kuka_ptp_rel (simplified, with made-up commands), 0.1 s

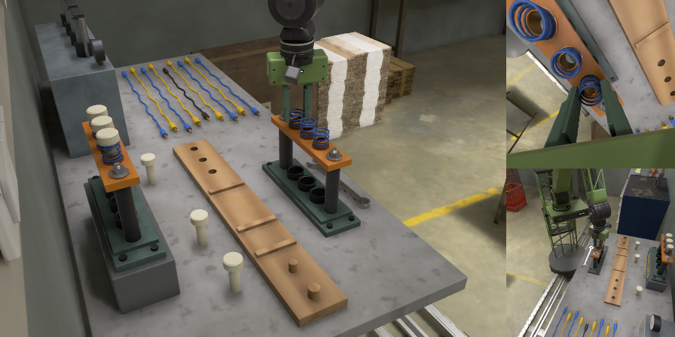R joints -1 32 121 0 27 66, 717 16 160, 0 0 -100, 90 44 0, 30. Torso joints 688. Base. Camera 467 867 600, 32 -78 -53, -93 -36 -4

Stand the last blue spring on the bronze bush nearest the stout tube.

GRIP(39.7)
